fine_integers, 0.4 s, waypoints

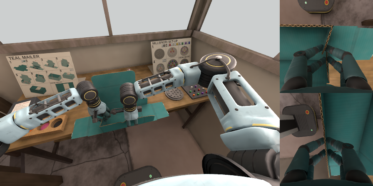R 378 -43 867, 0 0 -100, 99 -10 0, 0, tips 18 -8 130, 19 5 131, -19 8 131, -19 -5 130. L 448 117 858, 0 0 -100, 2 100 0, 0, tips 18 0 127, 19 -13 129, -19 -5 127, -19 8 129. Base. Camera 130 -21 1351, 66 -18 -73, -26 -97 0
37777,-4296,86732,23298,21068,-70,0,1803,-763,12990,1857,542,13051,-1857,793,13051,-1857,-489,13014,44791,11715,85805,-260,-31394,12,0,1845,28,12668,1857,-1312,12872,-1857,-474,12661,-1857,815,12929,0,0,0

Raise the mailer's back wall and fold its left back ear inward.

37852,-4293,86788,23434,20916,-55,1498,1799,-1892,13038,1857,1856,13106,-1857,1839,13101,-1857,-1814,13076,44748,11679,85176,-265,-31379,30,0,1845,-1571,11669,1857,987,11673,-1857,1924,11064,-1857,-1784,11330,-12,8,-1
